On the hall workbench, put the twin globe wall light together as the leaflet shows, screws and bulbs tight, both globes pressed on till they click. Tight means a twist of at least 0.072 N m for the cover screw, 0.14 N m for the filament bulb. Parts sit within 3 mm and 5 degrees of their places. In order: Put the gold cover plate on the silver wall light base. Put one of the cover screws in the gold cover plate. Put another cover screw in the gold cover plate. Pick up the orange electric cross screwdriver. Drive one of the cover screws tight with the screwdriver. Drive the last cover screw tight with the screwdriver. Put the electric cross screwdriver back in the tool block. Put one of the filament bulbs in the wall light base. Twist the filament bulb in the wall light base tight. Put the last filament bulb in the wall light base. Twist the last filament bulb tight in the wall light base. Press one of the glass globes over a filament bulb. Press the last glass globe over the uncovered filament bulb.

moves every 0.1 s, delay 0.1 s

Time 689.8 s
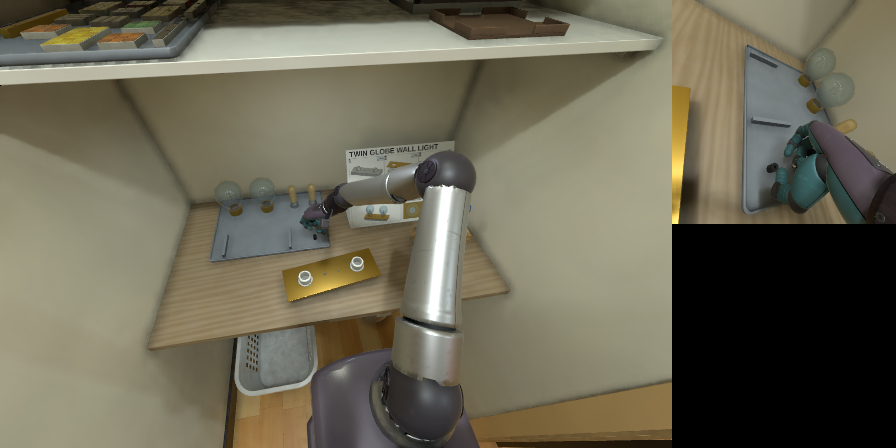C549 R475681403500600499407501535008t518530607i518564608m506543574r490541566l478539560e544572339

R494507534500475500500
R497510521500482500500
R499509510500489500500
R500506504
R500502501
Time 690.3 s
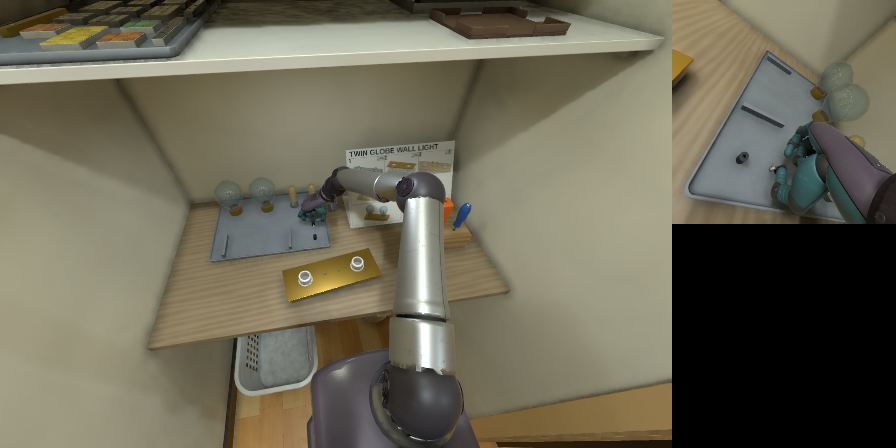C549 R473684415500600500400500507008t518530607i518564608m506543574r490541566l478539560e539590348

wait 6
R500498499
hold
hold
R499503499
R499508499
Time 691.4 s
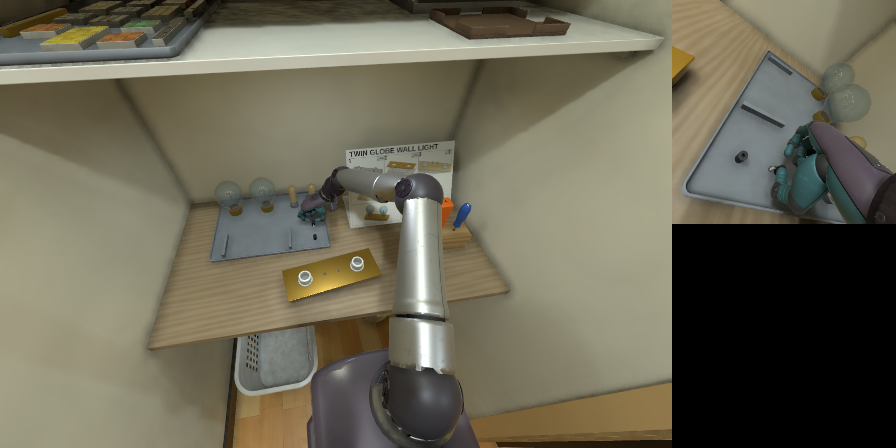C549 R473684415500600500400500506008t518530607i518564608m506543574r490541566l478539560e539591349

R499512499
R500514499
R500513499
R501512499
R501508499
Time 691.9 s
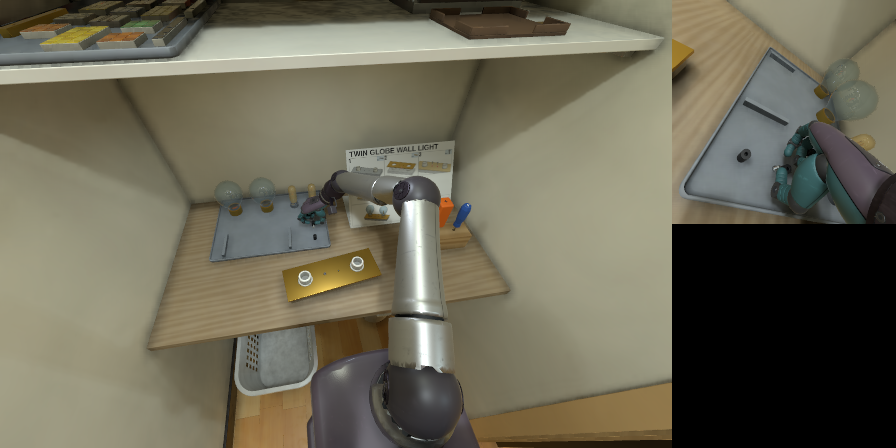C549 R472689415500600500400500506008t518530607i518564608m506543574r490541566l478539560e538594350

R501505499
hold
hold
hold
Rt500505500i501495500
hold
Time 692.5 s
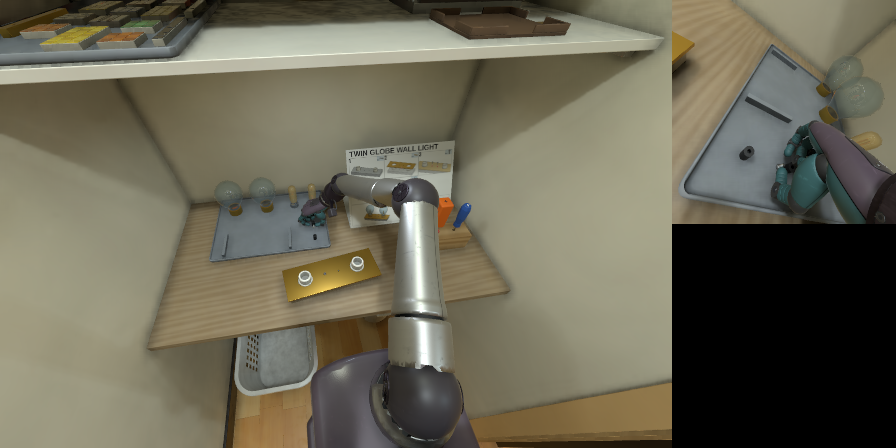C549 R472691415500600500400500506008t518530607i518564608m506543574r490541566l478539560e538596350

Ri501495500
Ri500495500
Ri500495500
Rt500501500i500495500
Rt500502500i501495500
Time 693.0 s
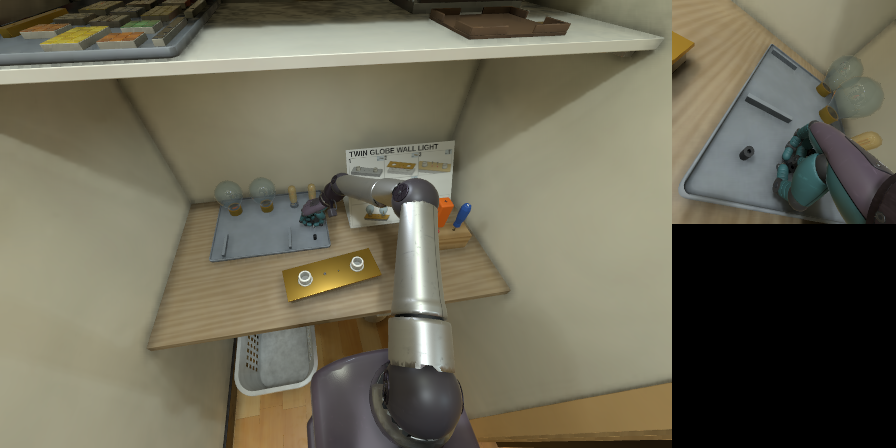C549 R472691415500600500400500506000t518535607i518557608m506543574r490541566l478539560e538596350

Rt500503500i501495500
Rt500503500
Rt500500499i500499499
Rt500501498i500498498m500500498r500500498l501501498
Rt500503498i500496498m500500497r500500497
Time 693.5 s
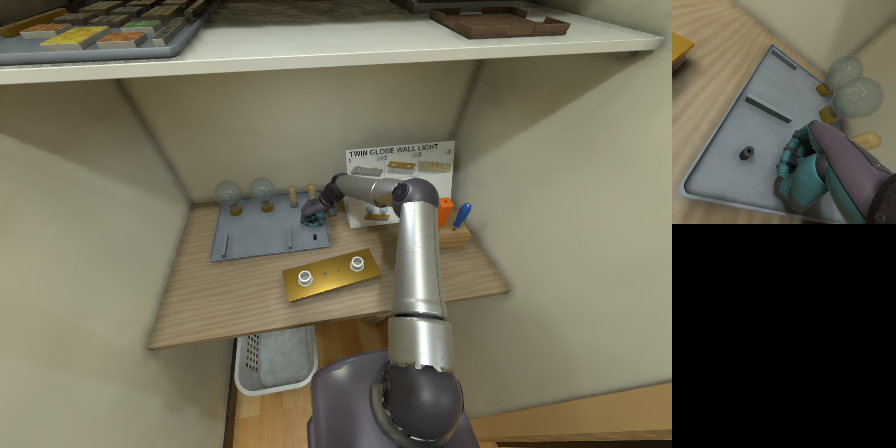C549 R472691415500600500400500506000t518537607i519552609m506543574r490541566l478539560e538596350

Ri500497499m500500497l501500497
Rm500500497r500500497l500500498
Rm500500497l500500498
Rr500501498l500501498
hold
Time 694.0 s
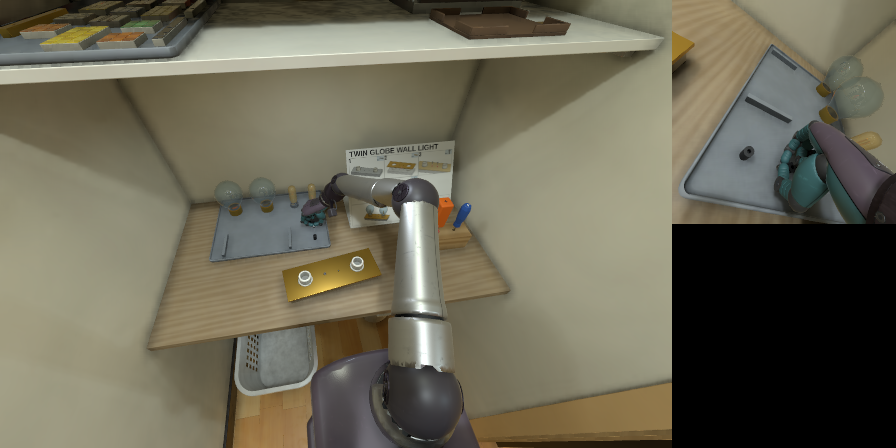C549 R472691415500600500400500506000t517537606i519551608m506544569r490541562l479540556e538596350

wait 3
R500492499
R500486499501500500500
R499480499502502500500
R496479499504504500500
R487480499507509500500
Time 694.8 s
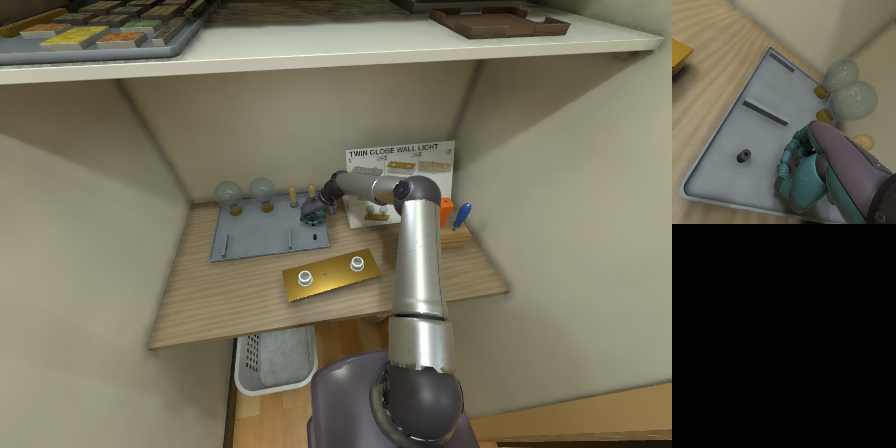C549 R472687415500600501400500507000t517537606i519551608m506544569r490541561l479540555e539593349

R477482498511513499500
R466483496514517498500
R457484494516520496500
R451486490516521495500
R449489487516521495500
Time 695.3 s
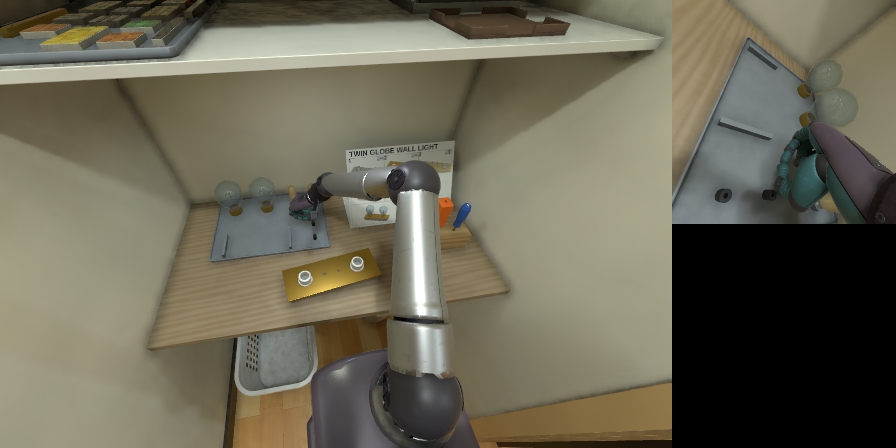C549 R461681415505599515404501526000t517537606i519551608m506544569r490541561l479540555e533581345

R455492486515518495500
R463494487513515496500
R470495489511513496500
R473496489509512496500
R474498488508511495500
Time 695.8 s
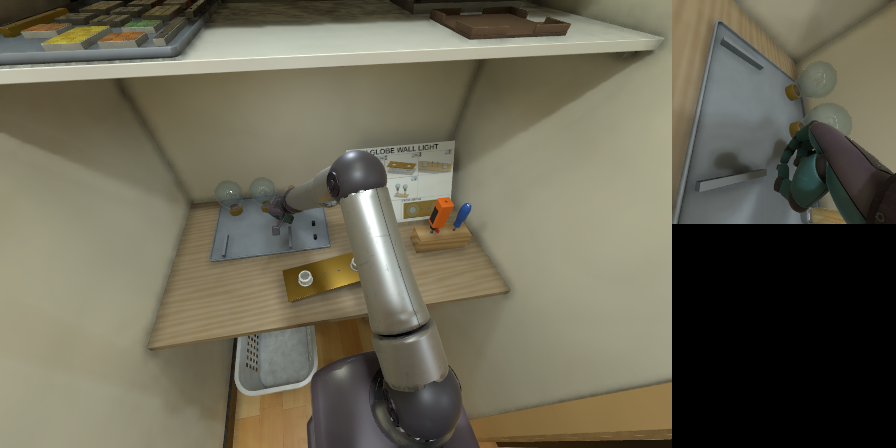C549 R446679411516594529412500547000t517537606i519552608m506544569r490541561l479540555e504569335

R475499487508511495500
R475501486508511495500
R475502486508511495500
R476502485508511494500
R476503485508511494500
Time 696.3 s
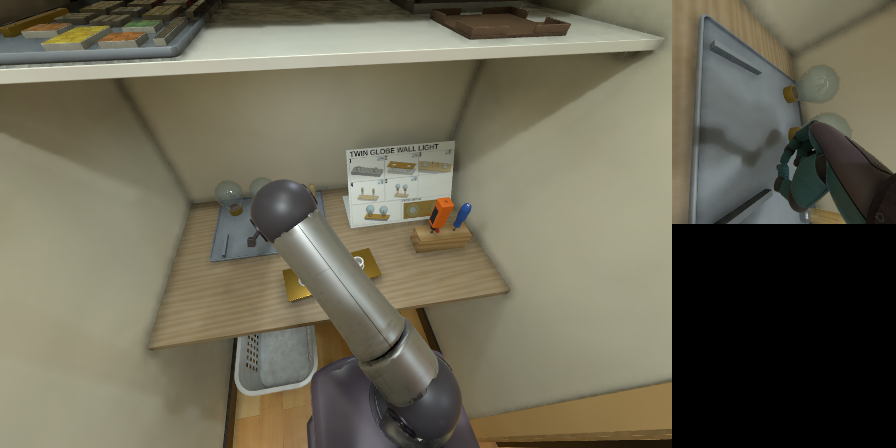C549 R437679407527590535420500560000t517537606i519552608m506544569r490541561l479540555e476570317

R477503484507511494500
R476505483507511494500
R475508480508513492500
R473511478509515491500
R474513477509515490500
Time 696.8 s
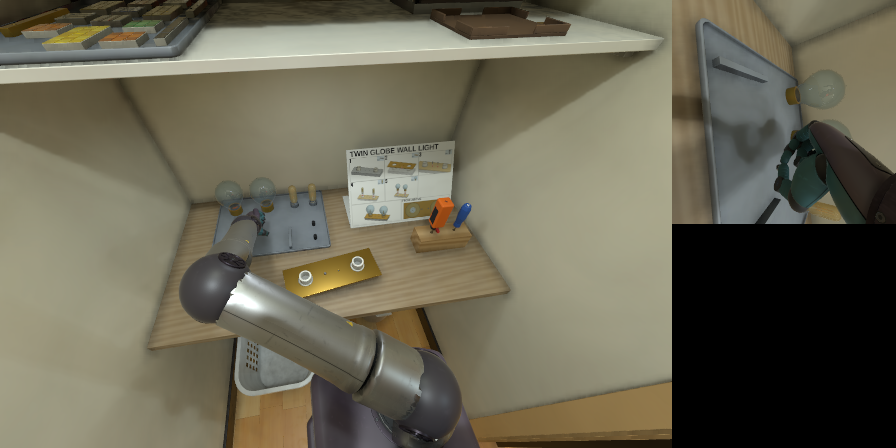C549 R428682401540584538431501572000t517537606i519552608m506544569r490541561l479540555e452586295

R478513480509514491500
R485512485507511493500
R492510490505508494500
hold
R499503497
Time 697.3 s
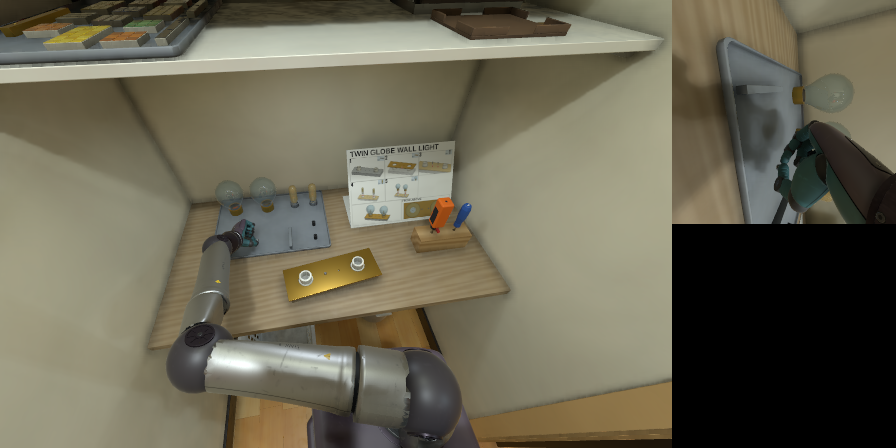C549 R422686395554575538443500582000t517537606i519552608m506544569r490541561l479540555e443612278

R501501499501501499500
R501500499
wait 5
R502499499
hold
hold
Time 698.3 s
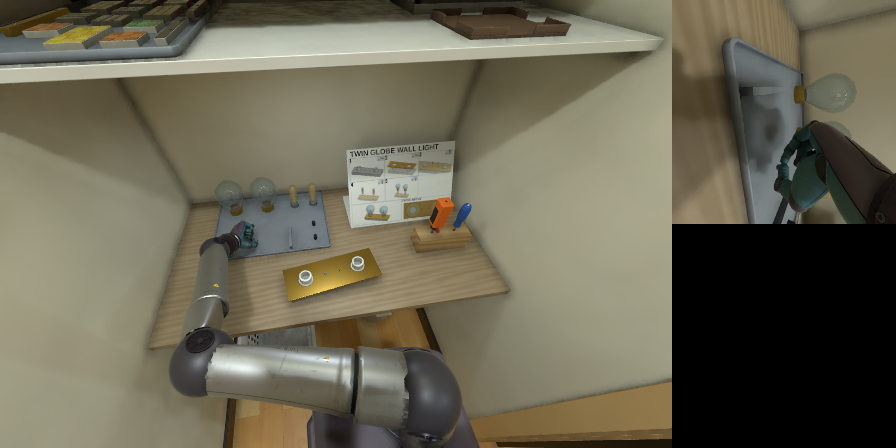C549 R422687395556574537444500583000t517537606i519552608m506544569r490541561l479540555e442615277

hold
R501504500500500501500
R502508500
R502511500
R501510499
R500508498
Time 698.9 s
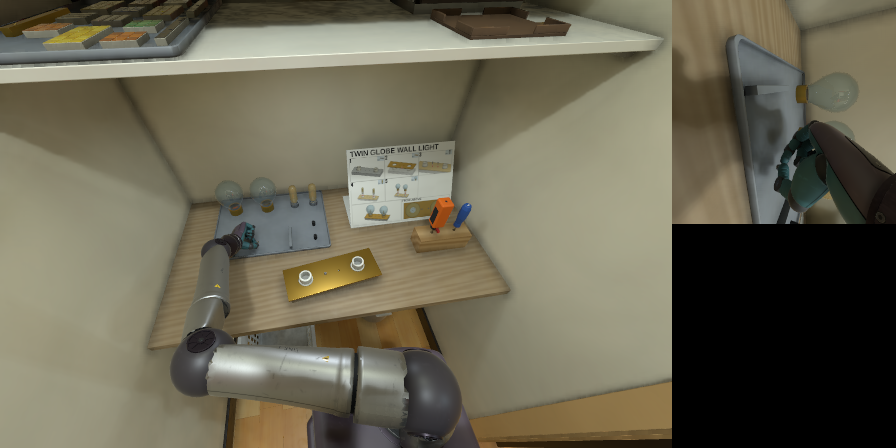C549 R422689395555574537444500583000t517537606i519552608m506544569r490541561l479540555e442616277

R499506498
R498505498
R499505498
R500504498
hold
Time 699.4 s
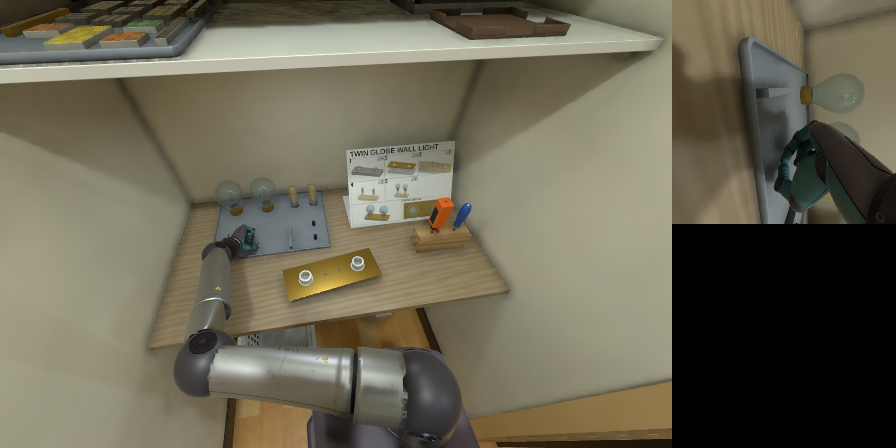C549 R421692394555574537444500583000t517537606i519552608m506544569r490541561l479540555e442618277

hold
hold
Rt500500499i500500499l500500501
Rt500496501i499506500m500500502r500500502l500500502
R501500499500501500500t500492502i498512501m500501504r500499505
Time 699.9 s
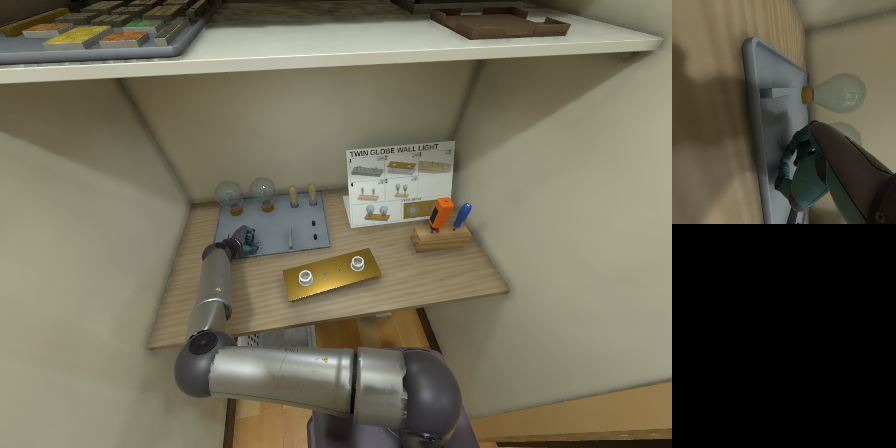C549 R421692394555574537444500583000t517538606i519551607m506543569r490541561l478540555e442619277

Rt500492503i498513501l500500502
R501499500t501493502i499511501m500500502r500499503l500500502
Rt501495501i499506500m500500502
Rt501496499i500501500
Ri500498500l501499501
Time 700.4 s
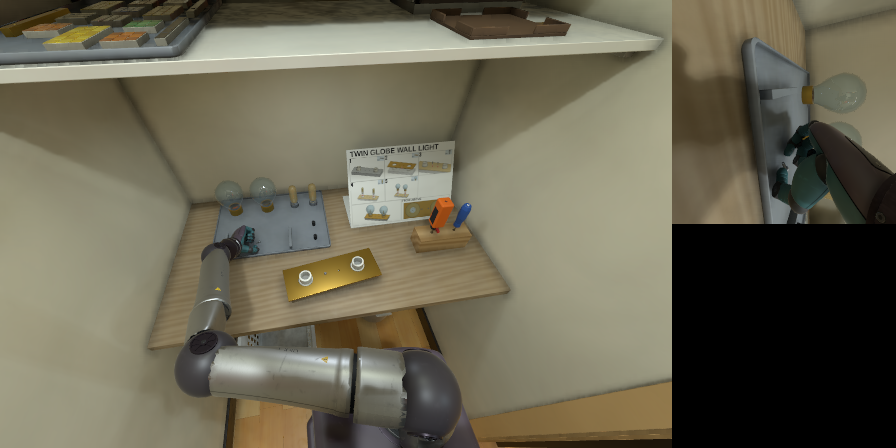C549 R421692394556574537445500583010t517530607i517566608m506544573r490540566l478540558e442619278

Rm500500501
Rt500501499i500499499
Rt500504499i500497498m500500499r500500498l500500499
R501499499t500504499m500500497r500500497l500500497
Rt500504499i500497499r500500497
Rt500499501i500501501m500500502r500500502l500500502
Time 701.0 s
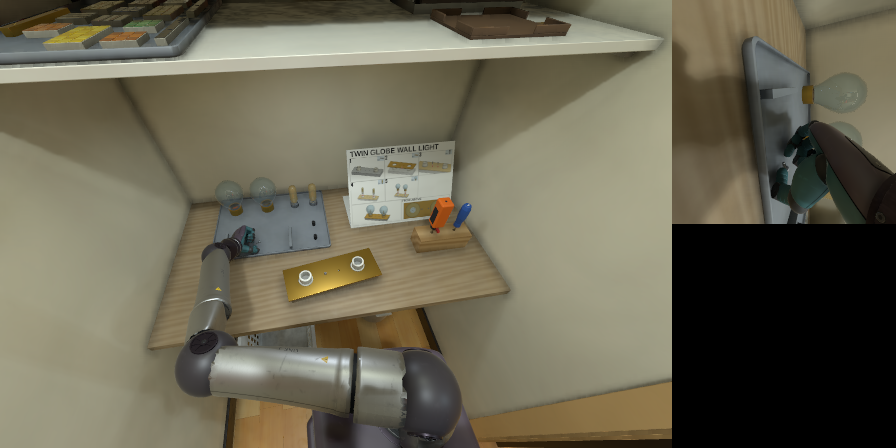C549 R421693394556574537445500583007t518531605i518563607m506544573r490540564l479539558e442619277

Rm500500502r500500502l500500502
R501494499499500501500m500500502
R502488499499500502500m500500501r500500501l500500501
R503484500496500507500
R503484501492501512500
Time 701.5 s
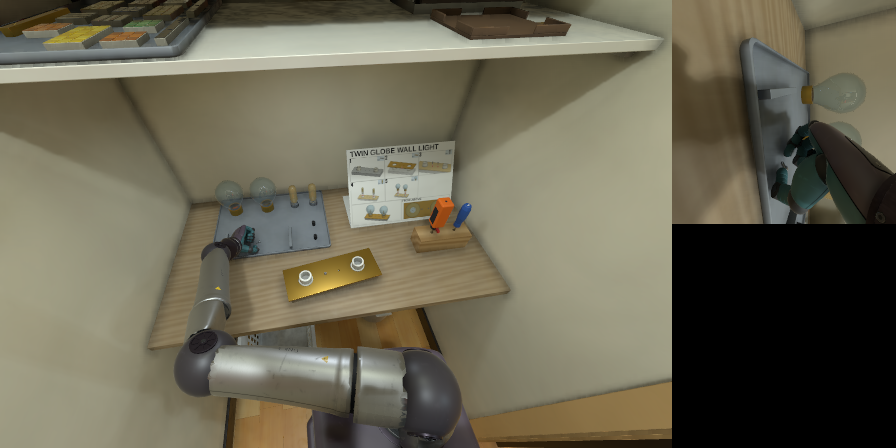C549 R421691394555575536445500583008t518530606i518564608m506544574r490540566l478539559e442618277

R505486503488501519500
R506489503484502524500e517436537
R508491504482502528500e528428550
R509492504481502530500e541426562
R509493504481502531500
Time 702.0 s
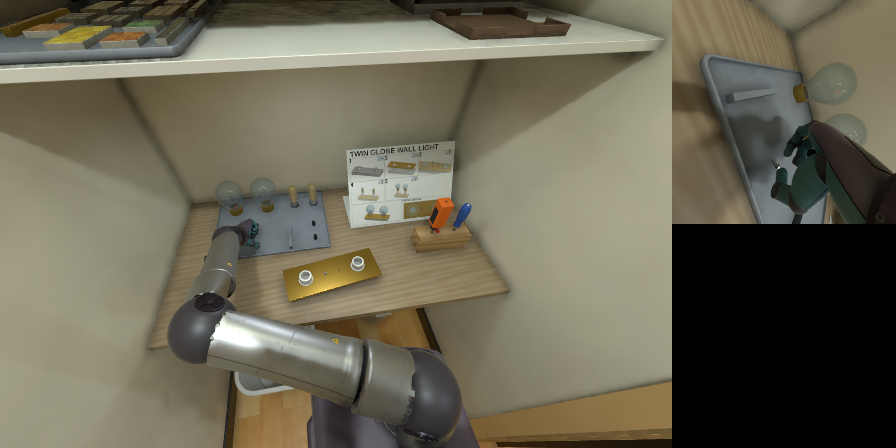C549 R422688395536590522446500584009t518530606i518564608m506544574r490540566l478539560e446598287

R509493504481502532500
R507492504483502529500
R505492503486501525500
R504493502489501521500
R504496502490501518500
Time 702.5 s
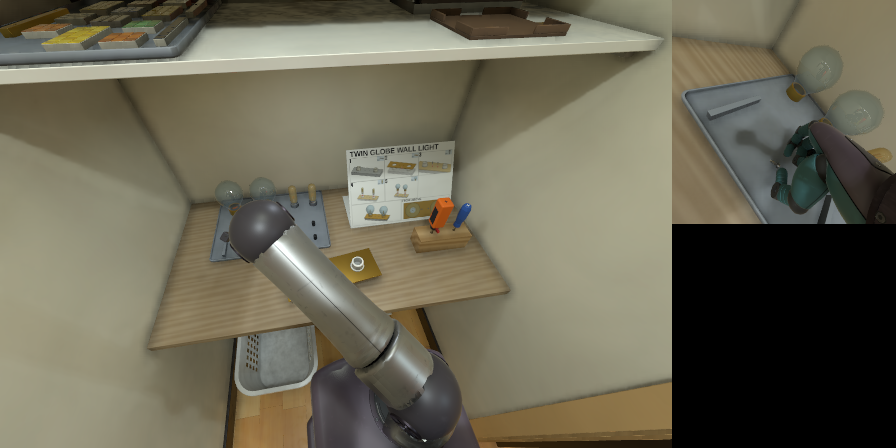C549 R423687395499600499449501586009t518530606i518564608m506544574r490540566l478539560e470575315

R506500502488501520500
R507501503485501524500
R508502504484502528500
R508501505484502529500
R506501505487502525500
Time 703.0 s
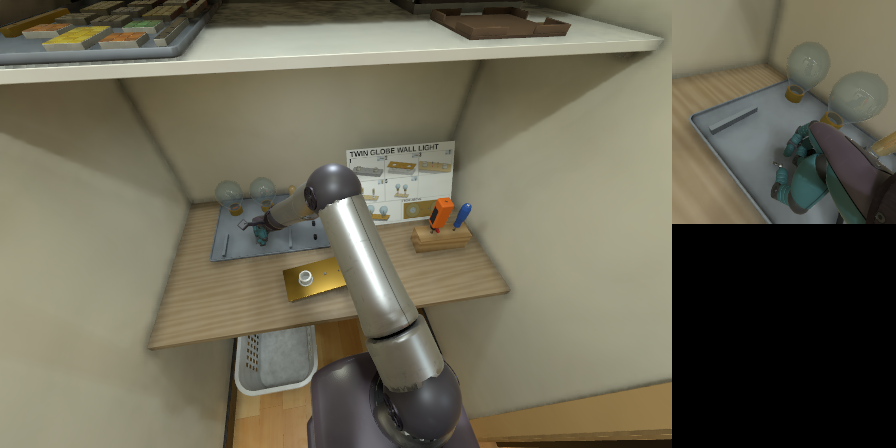C549 R424688395472594482450501586009t518530606i518564608m506544574r490540566l478539560e498576337

R505501504490502520500
R503501502493501513500
hold
hold
hold
